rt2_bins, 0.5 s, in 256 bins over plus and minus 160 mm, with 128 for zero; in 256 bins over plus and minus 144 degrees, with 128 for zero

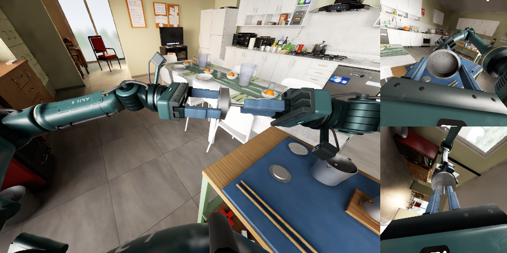R 385 -65 1168, -1 100 1, -63 -1 77, 20. L 385 8 1170, 1 -100 0, -100 -1 -1, 79. Base. Head 11 39. Camera 114 16 1311, 77 15 -62, 19 -98 0

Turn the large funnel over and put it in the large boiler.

0 128 116 128 128 128 128 198 128 128 128 128 128 128 96 128 128 128 128 128
